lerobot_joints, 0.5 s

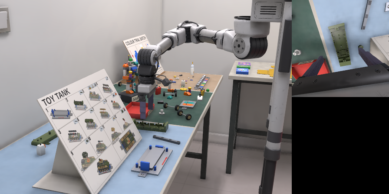R joints 41 94 -100 124 -92 79 -102, 611 138 72, 0 0 -100, -8 100 0, 110. Torso joints 665. Base. Camera 167 1378 520, 33 -90 -28, -94 -34 1
{"j1.pos": 40.8, "j2.pos": 94.0, "j3.pos": -100.4, "j4.pos": 124.1, "j5.pos": -92.4, "j6.pos": 79.2, "j7.pos": -101.7, "grip.pos": 100, "t1.pos": 665.0, "forward.pos": 0.0, "left.pos": 0.0, "turn_left.pos": 0.0}

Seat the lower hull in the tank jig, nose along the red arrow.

{"j1.pos": 40.7, "j2.pos": 93.4, "j3.pos": -101.5, "j4.pos": 123.8, "j5.pos": -93.6, "j6.pos": 78.5, "j7.pos": -101.7, "grip.pos": 64, "t1.pos": 665.0, "forward.pos": 0.0, "left.pos": 0.0, "turn_left.pos": 0.0}
